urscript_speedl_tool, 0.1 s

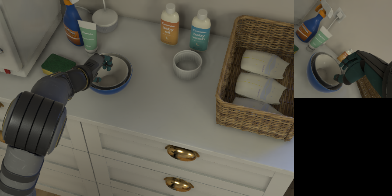R -137 886 751, 22 91 35, 47 -42 78, 26, tips 13 17 104, 17 56 105, 3 56 105. Camera 998, -1 80 60, 100 1 0

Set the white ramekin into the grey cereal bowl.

speedl(in_tool([-0.171, 0.153, 0.083, -0.20, -0.02, -0.01]), a=5)
rq_move(170)
set_thumb([-0.001, 0.027, 0.000])
set_index([0.000, 0.000, 0.000])
set_middle([0.000, 0.000, 0.000])
